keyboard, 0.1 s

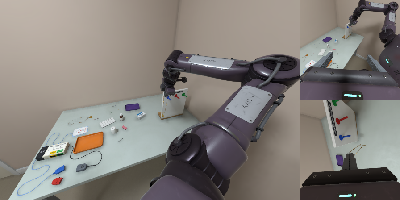R 109 334 599, -1 87 49, 22 48 -85, 1. L -341 130 109, 60 49 63, 73 -1 -69, 110. Base. Camera 655, 0 53 85, 100 0 0

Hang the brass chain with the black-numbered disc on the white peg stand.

R> d4 f6 s4 q1 x1
